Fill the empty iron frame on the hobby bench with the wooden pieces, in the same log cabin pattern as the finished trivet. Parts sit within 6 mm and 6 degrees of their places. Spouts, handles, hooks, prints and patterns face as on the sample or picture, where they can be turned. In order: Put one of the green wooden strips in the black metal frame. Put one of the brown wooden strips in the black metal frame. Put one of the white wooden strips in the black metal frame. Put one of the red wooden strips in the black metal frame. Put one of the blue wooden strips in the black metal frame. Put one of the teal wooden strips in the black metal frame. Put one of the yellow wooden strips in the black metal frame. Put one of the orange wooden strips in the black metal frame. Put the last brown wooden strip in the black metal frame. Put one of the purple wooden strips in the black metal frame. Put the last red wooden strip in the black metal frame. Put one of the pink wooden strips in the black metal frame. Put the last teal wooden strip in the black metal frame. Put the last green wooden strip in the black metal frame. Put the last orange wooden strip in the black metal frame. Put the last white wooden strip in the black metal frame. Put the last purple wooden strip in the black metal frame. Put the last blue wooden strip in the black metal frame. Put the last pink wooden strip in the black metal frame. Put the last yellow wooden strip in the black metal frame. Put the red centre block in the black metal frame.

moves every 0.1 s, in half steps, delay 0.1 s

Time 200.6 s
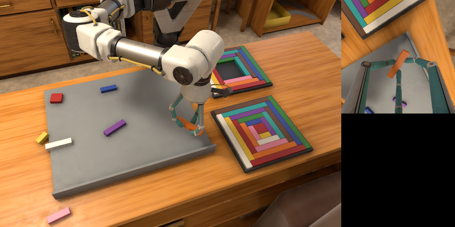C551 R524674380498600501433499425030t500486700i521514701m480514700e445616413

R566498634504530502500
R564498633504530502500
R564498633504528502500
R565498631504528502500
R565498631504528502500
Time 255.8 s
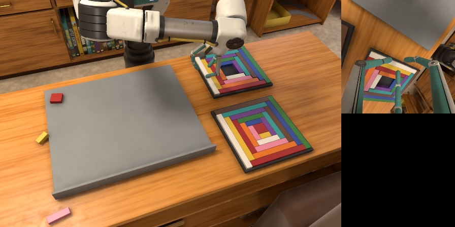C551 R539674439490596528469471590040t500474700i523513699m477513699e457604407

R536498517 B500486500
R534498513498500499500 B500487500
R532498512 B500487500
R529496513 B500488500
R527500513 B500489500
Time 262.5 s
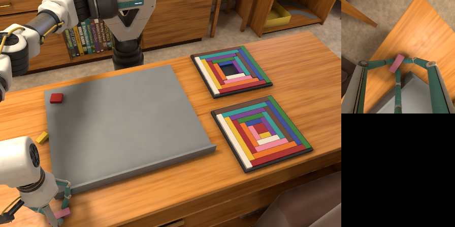C551 R431691310500600500452500588028t500481700i518511699m482511700e397623394

Rt500504501i499497501m501499500
Rt500504500i499496501m502498500
Rt500506499i498495500m502497500
Rt500509498i498494499m502496500
Rt500509497m502496499
Rt500509497i500495498m502495498
hold
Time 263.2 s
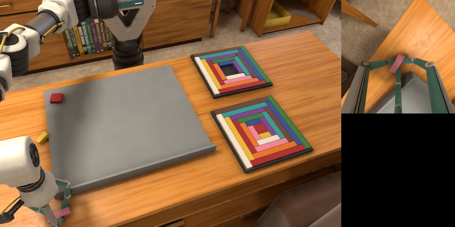C551 R431691310500600500452500588026t500482701i517511701m483511700e397623394

R502482505
R503456508500498500500
R519430522500492500500
R542416548500486500500
R565422574500480500500
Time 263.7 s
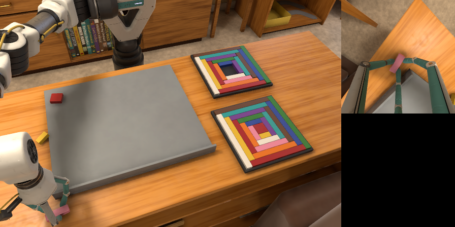C551 R432684312500600500450500586026t500482701i518511700m483511699e396618395

R583440593500478500500
R591462604500476500500
R597480609500474500500e484478510
R597488609503474499500
R599492610503474499500
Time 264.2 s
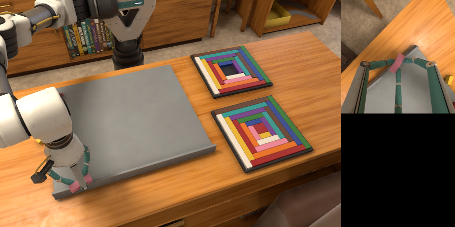C551 R452675333499600499434500575026t500482701i518511700m483511699e391611399

R590496601503474499500
R579498587501478498500
R555498563501484498500
R532496537
hold
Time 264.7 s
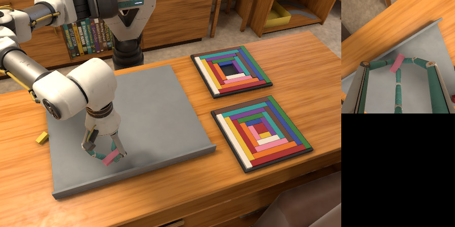C551 R466674348500600499425500566026t500482701i518511700m483511699e392609399

R504498506
hold
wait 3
R499496502
hold
hold
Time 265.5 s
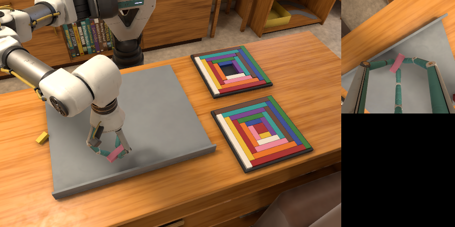C551 R466674349500600500424500565026t500482701i518511700m483511699e392609399

R499498502
hold
hold
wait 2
R497496501 B500501500
R496496500 B500503500
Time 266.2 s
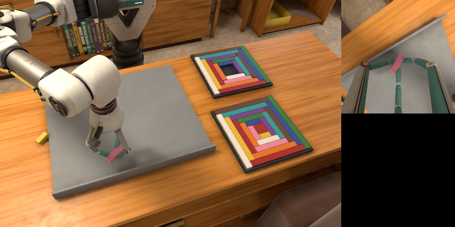C551 R466674349500600500424500565026t500482701i518511700m483511699e392610399

R492496498 B500505500
R489496499 B500507500
R484496497 B500508500
R480498495 B500509500
R477498494 B500511500
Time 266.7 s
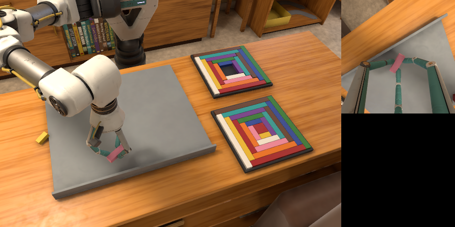C551 R467674349500600500424500565026t500482701i518511700m483511699e393610400

R472498494 B500512500
R470498493 B500513500
R467496491 B500514500
R465496490e482500505 B500515500
R463496490 B500515500
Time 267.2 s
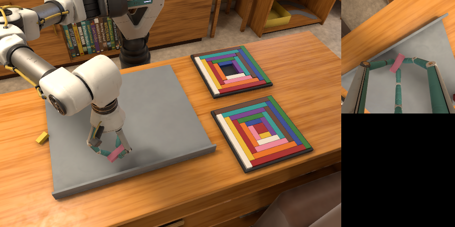C551 R467674349500600500424500565026t500482701i518511700m483511699e396610404

R461496489 B500516500
R459496488 B500517500
R459498488 B500517500
R461498489 B500517500
R461498489 B500516500
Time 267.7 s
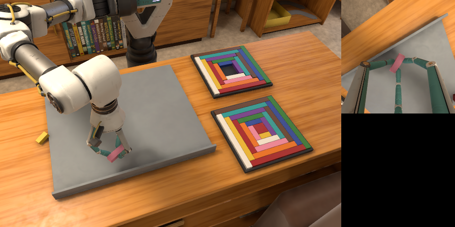C551 R467674349501600500424500565026t500482701i518511700m483511699e400611408

R461498489 B500516500
R461498489 B500516500
R461498489 B500516500
R465496490 B500515500
R467496491 B500514500
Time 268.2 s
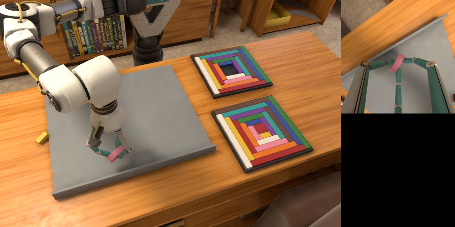C551 R467674349500600500424500565026t500482701i518511700m483511699e404612413

R468496492 B500512500
R470496493 B500511501
R473498492 B500510501
R477498494 B500509500
R482498496 B500508500
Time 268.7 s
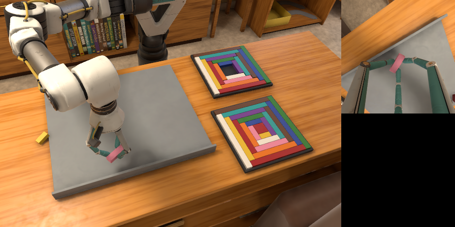C551 R466674349500600500424500565026t500482701i518511700m483511699e407613416

R486496498 B500506500
R489496499 B500504500
B500503500
R496498500
hold
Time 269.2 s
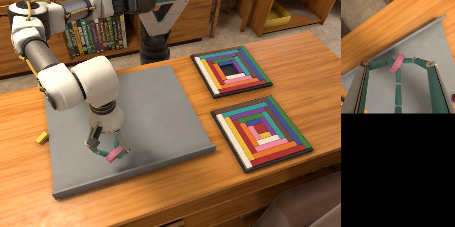C551 R466674349500600500424500565026t500482701i518511700m483511699e408613417

hold
hold
hold
R519496522500494500500
R539496544500488500500
R562496571500482500500
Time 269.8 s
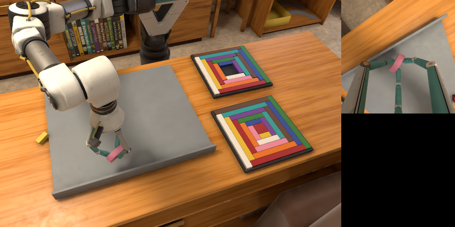C551 R469674353500600500422500562026t500482701i518511700m483511699e407613417

R579496587500478500500
R587498598500474500500
R593498600500472500500e518488495
R594498603500470500500
R594496603500470500500
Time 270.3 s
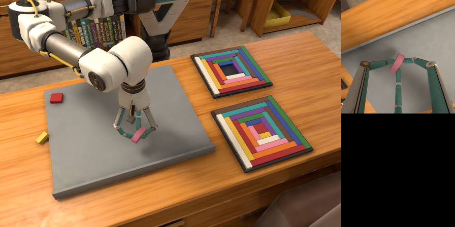C551 R486675370500600499412500548026t500482701i518511700m483511699e410611416

R593498605503470499500
R594498603503470499500
R594498603503472499500
R593498605500472500500e556486484
R593498605500472500500e564480485
